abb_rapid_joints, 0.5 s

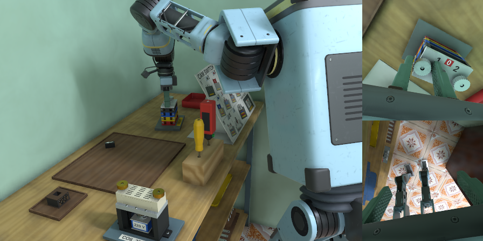R joints 101 37 -57 131 -76 115 -85, 330 -157 301, 0 0 -100, 0 -100 0, 110. L joints -40 141 24 86 124 -52 105, 526 392 115, -2 1 -100, 100 -10 -2, 33. Torso joints 458. Base. Camera -723 545 572, 91 -15 -39, -18 -98 -4
T_ROB_R: MoveAbsJ [101.4,37.1,-56.7,131.3,-76.4,115.4,-84.8], vmax, fine, tool0;
T_ROB_R: g_MoveTo 110.0;
T_ROB_L: MoveAbsJ [-39.8,141.0,23.5,86.2,123.9,-51.5,105.1], vmax, fine, tool0;
T_ROB_L: g_MoveTo 32.6;
Set_torso [458.3];
Set_base [0.0,0.0,0.0];

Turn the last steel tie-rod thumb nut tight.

T_ROB_R: MoveAbsJ [101.6,37.0,-56.7,131.2,-76.3,115.5,-84.8], vmax, fine, tool0;
T_ROB_L: MoveAbsJ [-37.3,146.5,15.6,85.9,133.9,-47.0,148.4], vmax, fine, tool0;
T_ROB_L: g_MoveTo 16.5;
